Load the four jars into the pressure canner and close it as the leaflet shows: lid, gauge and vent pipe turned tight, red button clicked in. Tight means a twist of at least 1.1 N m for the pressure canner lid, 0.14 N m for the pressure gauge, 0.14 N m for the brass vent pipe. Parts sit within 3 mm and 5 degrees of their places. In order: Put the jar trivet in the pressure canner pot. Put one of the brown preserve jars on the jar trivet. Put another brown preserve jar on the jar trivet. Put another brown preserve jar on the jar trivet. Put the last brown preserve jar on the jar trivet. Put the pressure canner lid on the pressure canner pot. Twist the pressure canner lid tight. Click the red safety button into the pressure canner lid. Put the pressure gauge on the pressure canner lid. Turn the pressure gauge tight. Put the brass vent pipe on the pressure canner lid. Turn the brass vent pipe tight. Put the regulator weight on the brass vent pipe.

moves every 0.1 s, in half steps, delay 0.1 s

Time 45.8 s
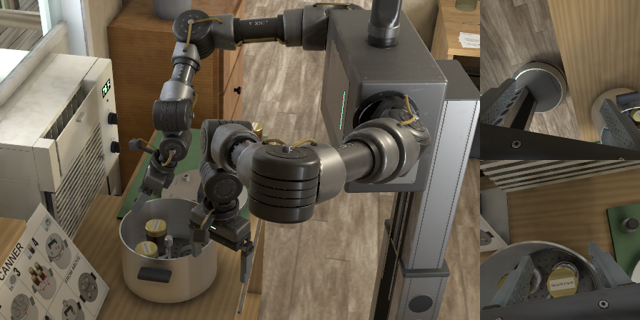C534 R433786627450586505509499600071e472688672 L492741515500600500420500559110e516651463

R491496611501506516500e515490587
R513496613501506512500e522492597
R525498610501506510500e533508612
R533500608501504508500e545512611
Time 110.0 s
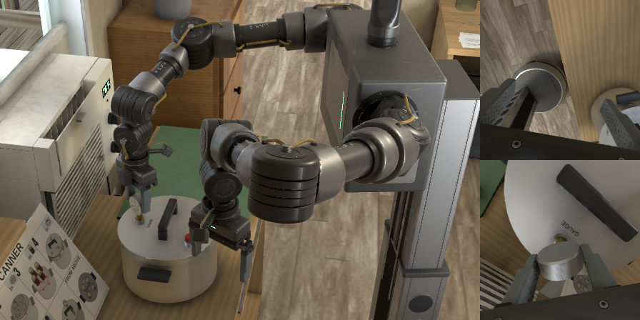C534 R438779610500600500559500419053e472686655 L492741515500600500420500559110e516651463

R500500500500618500500
R500502500500610500500
R500502500500570500500
R500502500500526500500
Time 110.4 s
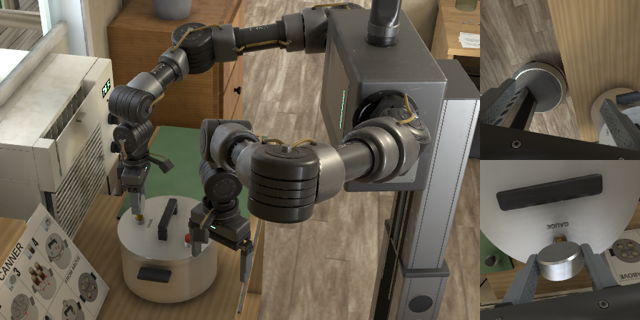C534 R438779610500600500480500402053e472691656 L492741515500600500420500559110e515651463

hold
hold
R500500500500500500517
hold
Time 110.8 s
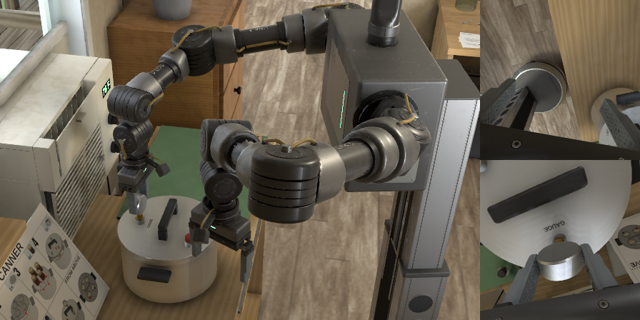C534 R438779610500600500469500405053e472692656 L492741515500600500420500559110e515651463

hold
hold
R500500500500492500500
R500500500500452500500
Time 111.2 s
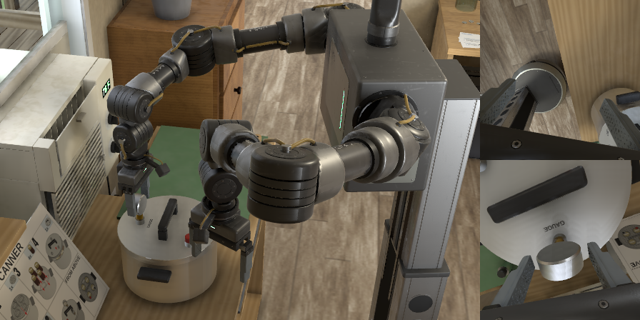C534 R438779610500600500469500405070e472692656 L492741515501600500420500559110e515651463

R500500500500410500500e498476496
R502500500500388500500
R500498500500382500500
R500498500500380500500
